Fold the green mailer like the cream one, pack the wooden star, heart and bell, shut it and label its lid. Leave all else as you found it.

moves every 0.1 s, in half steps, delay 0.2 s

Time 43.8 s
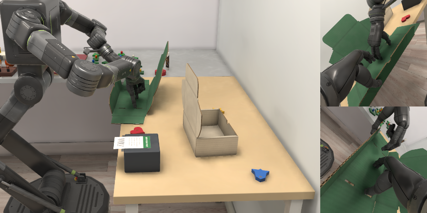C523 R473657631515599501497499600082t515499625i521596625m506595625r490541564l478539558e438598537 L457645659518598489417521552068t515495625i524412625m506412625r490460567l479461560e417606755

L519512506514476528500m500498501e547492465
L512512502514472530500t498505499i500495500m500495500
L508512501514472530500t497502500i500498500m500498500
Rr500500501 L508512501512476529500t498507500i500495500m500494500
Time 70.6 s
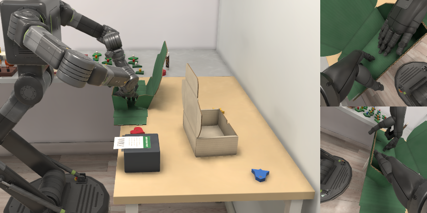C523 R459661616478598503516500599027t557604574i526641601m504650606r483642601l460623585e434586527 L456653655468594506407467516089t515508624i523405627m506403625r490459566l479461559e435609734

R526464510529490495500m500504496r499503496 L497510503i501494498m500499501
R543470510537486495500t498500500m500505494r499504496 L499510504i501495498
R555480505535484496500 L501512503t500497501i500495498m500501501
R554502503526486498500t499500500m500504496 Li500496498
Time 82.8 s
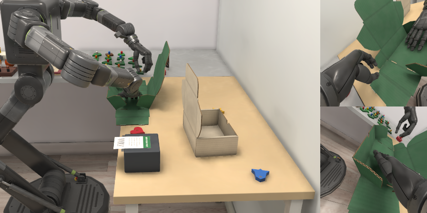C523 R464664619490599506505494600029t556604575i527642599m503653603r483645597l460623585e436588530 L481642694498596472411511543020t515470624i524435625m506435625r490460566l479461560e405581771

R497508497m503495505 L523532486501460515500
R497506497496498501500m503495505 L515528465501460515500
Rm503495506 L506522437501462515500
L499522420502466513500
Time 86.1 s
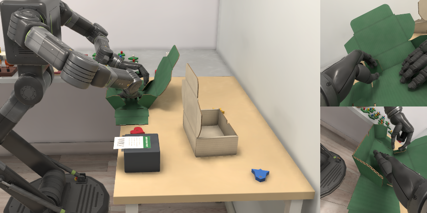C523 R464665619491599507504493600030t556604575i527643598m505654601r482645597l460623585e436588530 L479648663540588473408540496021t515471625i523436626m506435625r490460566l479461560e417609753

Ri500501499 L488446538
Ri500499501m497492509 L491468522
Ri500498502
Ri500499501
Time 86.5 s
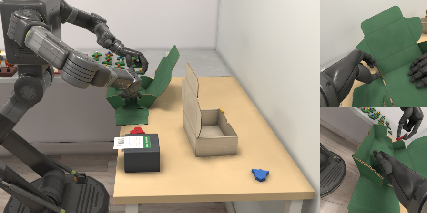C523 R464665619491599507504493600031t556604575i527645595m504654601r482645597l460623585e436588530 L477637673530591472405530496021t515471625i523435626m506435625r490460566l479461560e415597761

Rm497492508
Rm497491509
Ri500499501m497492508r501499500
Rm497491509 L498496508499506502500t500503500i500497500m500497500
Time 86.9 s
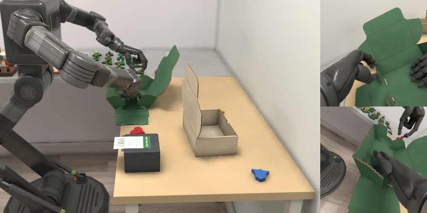C523 R464665619491599507504493600030t556604575i527644596m504654602r482645597l460623585e436588530 L476636674530591472405530496021t515471625i523435626m506435625r490460566l479461560e415596762

Rm498491509r501500499 L490486530503520505500t500508500i500492500m500492500
L480478555506532508500t500508500
Rm498492508r501501498 L473474565506540508500
Rr501501497 L470478560506544506500
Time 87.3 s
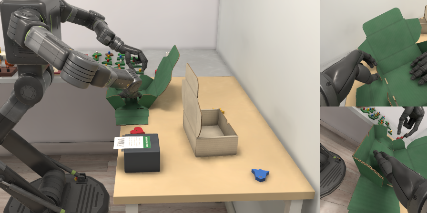C523 R464665619491599507504493600029t556604575i527643597m504653602r482644599l460623585e436588530 L475635677526592471404528503031t515476625i523430626m506430625r490460566l479461560e409590767

Rr501501497 L471482552507544504500
Rr500501496 L471486543508544502500
Rr500502495 L469492538508542501500
Rr500503494 L468496534507542498500
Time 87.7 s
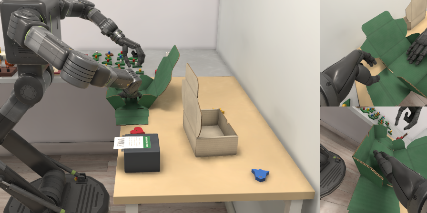C523 R464665620491599507504493600029t556604575i527643597m504653602r483644599l460623585e436588530 L469631688514594470408523531037t515479625i523427626m506427625r490460566l479461560e396577775

Rr500501500 L467504529508544496500
Rr500500502 L468508528506544494500
Rm499492508r500498504 L469516526504544489500
L467520523500542487500
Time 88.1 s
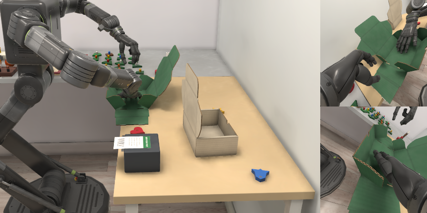C523 R464665619491599507504493600030t556604575i527643597m504654602r482647594l460623585e436588530 L463631694507596472420522556037t515479625i523427626m506427625r490460566l479461560e388572777

L470526522497540484500
L474530523495536484500
Rm499492509 L479534525491532482500
L483538526487530481500
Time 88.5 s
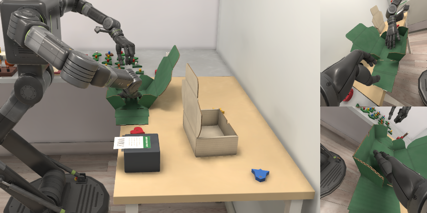C523 R464665619491599507504493600030t556604575i527643597m504654601r483646597l460623585e436588530 L457635699508595470440529575037t515479625i523427626m506427625r490460566l479461560e383572778

Rm500491509 L486536523485524482500
Rm500491509 L493528517487516487500
L496522511490510491500
L498520508492508491500
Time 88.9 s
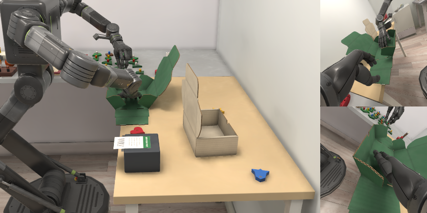C523 R464665619491599507504493600030t556604575i527643597m504654602r483646597l460623585e436588530 L454641703512592462456539581037t515479625i523427626m506427625r490460566l479461560e381573778

L498520508492508491500
L498518506492508493500e499524497
L498518506494508494500e492532498
L496536507490508493500e492552493
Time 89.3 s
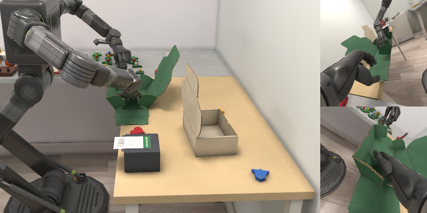C523 R464665619491599507504493600030t556604575i527643597m504654602r483645597l460623585e436588530 L453645705515588455463547580037t515479625i523427626m506427625r490460566l479461560e382574778

L496566505485510489500e499580485
Rm500491509 L498580493483510488500e501598477
L501556471e499580479
L503516457e499548485
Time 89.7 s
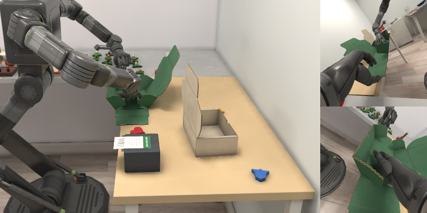C523 R464665619491599507504493600030t556604575i527643597m504654602r483645597l460623585e436588530 L453654706517583447472556578037t515479625i523427626m506427625r490460566l479461560e382589775

L505480464500502500500e497514495
L505458478500504500500e495496503
L505434485500506500500e492484506
L505416478502508501500e494482506
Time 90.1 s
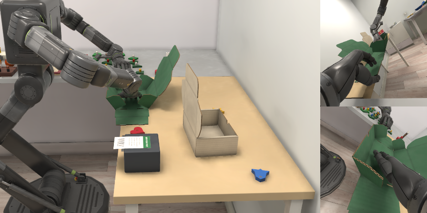C523 R464665620491599507504493600030t556604575i527643597m505653602r483645597l460623585e436588530 L453657700518581444475559577038t515480625i523427626m506427625r490460566l479461560e381594774

L507408466504510501500
L511412453506510502500
L515416440506510502500
L519424426508512502500t500498499
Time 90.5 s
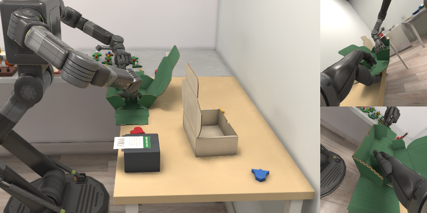C523 R464665620491599507504493600030t556604575i527643597m504653602r482645597l460623585e436588530 L454644697515581444479558579038t515480625i523427626m506427625r490460566l479461560e381592775

L523438415512512502500
L525450409516510503500t500497499
L525464409518510504500
L522474411520508504500
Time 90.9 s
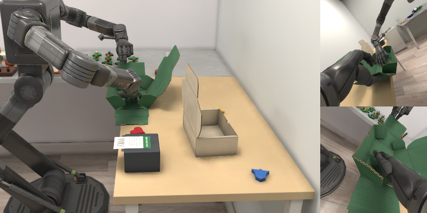C523 R464665620491599507504493600030t556604575i527643597m504653602r482645597l460623585e436588530 L457630684510585448484553583038t515481624i523427626m506427625r490460566l479461560e389593773

L521488414524508504500t499498500
R497508497 L516486432522506503500t499498500
L512466462e555486478
Rm500491510 L508454488506496500500t499503500i500495500m500495500
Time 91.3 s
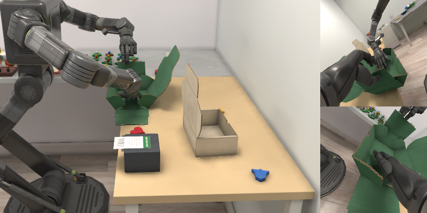C523 R464665619491599507504493600030t556604575i527643597m504653602r482645597l460623585e436588530 L462625666505592461489539591037t515479624i523427626m506427625r490460566l479461560e411598763

L510464495508482501500t500510501i500489500m500490500
R497506497491500501500r500499500 L514486490513470504500t500514500i500488500m500489500
R499502497488498498500 L516502482513464504500t500513500
R499498497484498497500 L515508480511462504500t500509499
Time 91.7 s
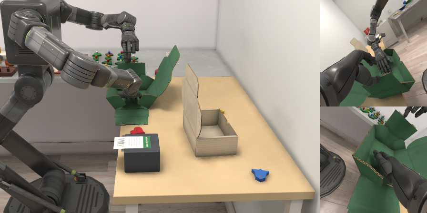C523 R464665619491599507504493600030t556604575i527643597m504654602r482645597l460623585e436588530 L464619663505594467486534593047t514483624i523422626m506422626r490460566l479461560e415594763

R498496499480496496500 L509514478510460503500
R498496499480496496500 L505520477509460505500
R498496499480496496500 L501524477507460504500t501501500
R499498497480496496500m501491509 L497528476506460502500
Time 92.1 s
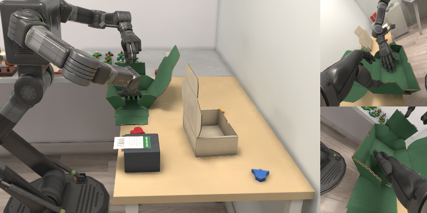C523 R464664619493600502504498600030t556604575i527643597m504654602r483644597l460623585e437586531 L467620660509597476463525589066t514496624i523414626m506415625r490460566l479461560e419593761

R499496497480496496500e523476520 L491530476502458501500t503501501
R499496497480498496500 L485530474500458500500t504501501
R498496499480498496500m501491508 L483528474500458500500
R499498497482498496500m501493507 L479528472499458497500t503498500
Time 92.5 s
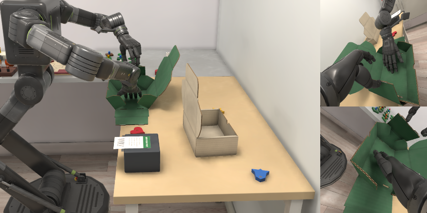C523 R465661619498600494502506600029t556604575i527643597m504653603r483644597l460623585e440581533 L467625655513598484438521575066t514496624i523414626m506415625r490460566l479461560e423600754

R499502497485498500500m500493506 L475530473499458497500t503498500
L470530476497458495500t503498500
L466528476497460495500t503498500
R497506495m500492508 L459528478496460492500e494564435
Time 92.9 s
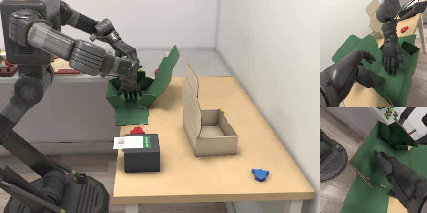C523 R465660619500599488502512599029t556604575i527643597m504653602r483644597l460623585e442580534 L464630650519597488420522556064t515494624i523414626m506415625r490460566l479461560e425611745

Rm500491509 L448528479496460492500e489566431
L440530483497462491500e478566432
Rm501491509 L436534490497466491500t499500500e464564442
L444546503499474491500t498500500e457548471
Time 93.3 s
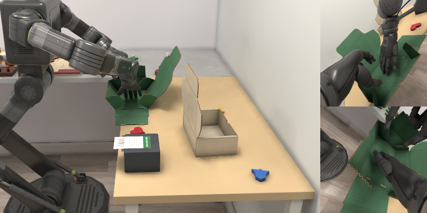C523 R465660619500599487501513599029t556604575i527643597m504653602r483644597l460623585e442579534 L457634647525596490411527536063t517492624i523414626m506415625r490460566l479461560e424620736

L470562520499484496500e453524516
L493566529499492497500e458506539
L503544522e474498534
L501518509500500500500
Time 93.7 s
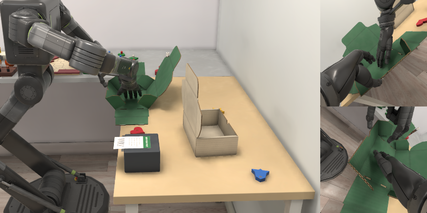C523 R465660619500599487501513599029t556604575i527643597m504653602r483644597l460623585e442579535 L448643647532595494407532519063t516492624i523414626m506415625r490460566l479461560e416630730

hold
Rm501492509
hold
Rm501493509
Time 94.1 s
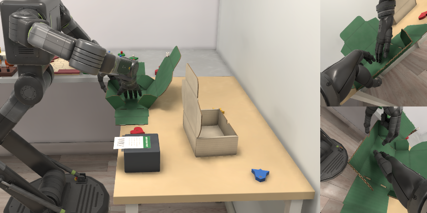C523 R465660619500599487502513599029t556604575i527643597m504652602r483644597l460623585e442579534 L448649650532595494407533518063t515492624i523414626m506415625r490460566l479461560e413629734

Rm501493508 L502498501
Rm501492508
Rm501490510
Rm501491509 L501498503
